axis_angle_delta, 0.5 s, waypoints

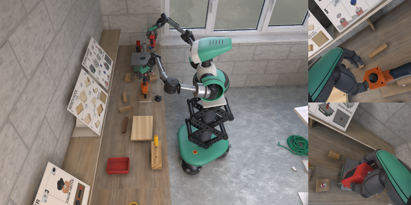R 459 -412 1214, 0 -1 -100, 95 -31 1, 35, tips 18 21 124, 21 72 126, 4 71 125, -13 67 121, -28 68 109. L 545 -97 1032, 0 -1 -100, -99 -13 0, 43, tips 15 -18 124, 23 -76 126, 6 -76 126, -10 -41 66, -22 -39 59. Base. Camera 475 1514 2256, 0 -73 -69, -100 3 -3

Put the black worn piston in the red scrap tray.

right position: 0.0 0.0 0.1; gripper: 2.1; thumb: 0.2 4.1 -1.6; index: -0.1 -2.3 -0.7; middle: 0.1 -1.2 -0.3; ring: 0.1 -0.5 -0.2; little: 0.0 0.0 0.0
left position: -0.1 -0.1 -4.3; rotation: -0.38 -0.90 -0.24 0.2; gripper: 2.4; thumb: 0.1 -0.8 0.0; index: 0.0 0.8 0.0; middle: 0.0 0.8 0.0; ring: 0.0 0.0 0.0; little: 0.0 0.0 0.0
base: 0.0 -0.1 0.0
